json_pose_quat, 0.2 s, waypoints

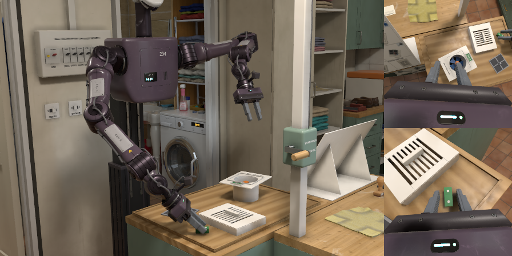R 652 -224 29, 47 53 -70, 75 -66 0, 37. L 514 196 323, 51 -16 -85, -31 -95 0, 35. Base. Camera 1708 -1192 648, -74 65 -20, 66 75 -2
{"right": {"position": [0.652, -0.224, 0.029], "rotation": [0.158, -0.842, -0.378, -0.350], "gripper": 0.037}, "left": {"position": [0.514, 0.196, 0.323], "rotation": [0.042, 0.949, -0.153, 0.273], "gripper": 0.035}, "base": [0.000, 0.000, 0.000]}

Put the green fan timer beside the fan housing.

{"right": {"position": [0.651, -0.224, 0.029], "gripper": 0.000}}
